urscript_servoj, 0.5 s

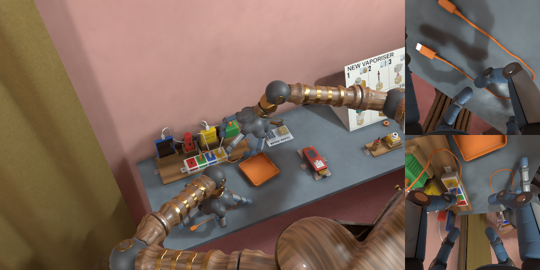R joints 39 61 -85 106 66 -72 -52, 683 21 209, 17 47 -87, -44 82 35, 90, tips 0 -55 179, 54 0 179, 0 54 179, -55 0 179. L joints 51 72 -118 110 62 -72 -121, 551 195 16, -1 0 -100, 99 -17 -1, 11, tips 0 18 160, 143 0 160, 0 -13 159, -139 0 163. Torso joints 509. Base. Camera -44 514 1425, 54 -27 -80, -51 -86 -6
servoj([0.6880, 1.0560, -1.4862, 1.8569, 1.1493, -1.2613, -0.9013]) # right
rq_move(138) # right
set_thumb([0.000, -0.055, 0.179]) # right
set_index([0.054, 0.000, 0.179]) # right
set_middle([0.000, 0.054, 0.179]) # right
set_ring([-0.055, 0.000, 0.179]) # right
servoj([0.8849, 1.2480, -2.0572, 1.9263, 1.0758, -1.2647, -2.1136]) # left
rq_move(240) # left
set_thumb([0.000, 0.018, 0.160]) # left
set_index([0.143, 0.000, 0.160]) # left
set_middle([0.000, -0.013, 0.159]) # left
set_ring([-0.139, 0.000, 0.163]) # left
set_torso([0.509])
set_base([0.000, 0.000, 0.0000])

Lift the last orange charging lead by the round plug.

servoj([0.6878, 1.0554, -1.4857, 1.8569, 1.1487, -1.2596, -0.9029]) # right
set_index([0.055, 0.000, 0.180]) # right
set_middle([0.000, 0.055, 0.179]) # right
servoj([0.8844, 1.2478, -2.0566, 1.9271, 1.0747, -1.2645, -2.1120]) # left
rq_move(229) # left
set_thumb([0.000, 0.020, 0.163]) # left
set_index([0.145, 0.000, 0.157]) # left
set_middle([0.000, -0.020, 0.163]) # left
set_ring([-0.146, 0.000, 0.157]) # left
